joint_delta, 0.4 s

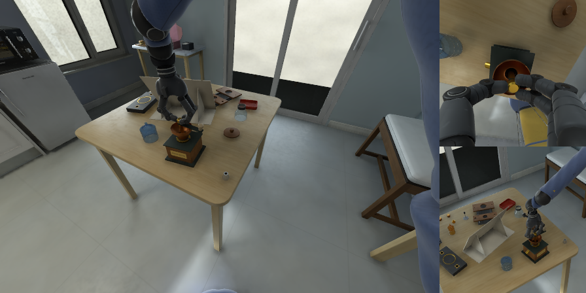R joints 142 -7 -137 99 -33 46 -60, 700 142 182, -3 -7 -100, -25 -96 7, 11, tips 0 -20 158, 15 13 160, -15 16 160. Torso joints 453. Base. Camera 139 -3 554, 74 -2 -68, -3 -100 0

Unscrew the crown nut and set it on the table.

R559454432534639470059489t500507496i500495497m500493496 B500500500
